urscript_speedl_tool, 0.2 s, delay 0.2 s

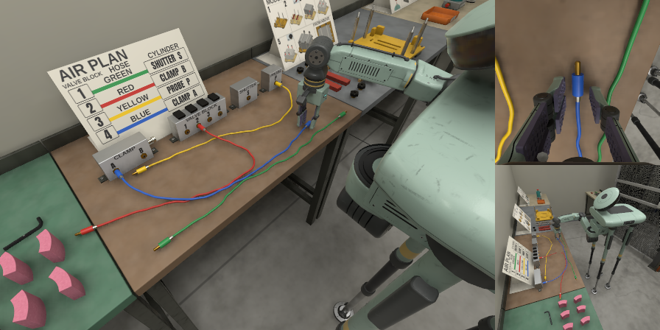R 195 582 728, 1 100 0, 79 0 -62, 30. Base. Camera 608, -2 74 67, 100 2 0

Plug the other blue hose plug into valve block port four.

speedl(in_tool([-0.002, 0.000, 0.003, 0.00, 0.00, 0.00]), a=5)
rq_move(191)
set_base([0.000, 0.000, 0.00])
